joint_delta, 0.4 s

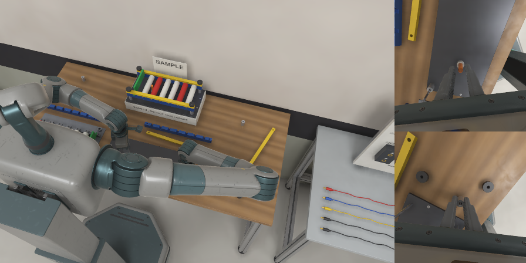R joints 51 69 -97 134 48 -70 -40, 326 -342 834, 0 1 -100, -92 -39 0, 17. L joints 58 13 -95 120 57 -95 40, 359 -27 870, 0 0 -100, -92 -39 0, 26. Torso joints 830. Base. Camera -246 -531 2235, 50 14 -86, 28 -96 1

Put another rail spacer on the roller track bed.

R605446532526617408528483 L544559546602569458523500 T499 B500500500
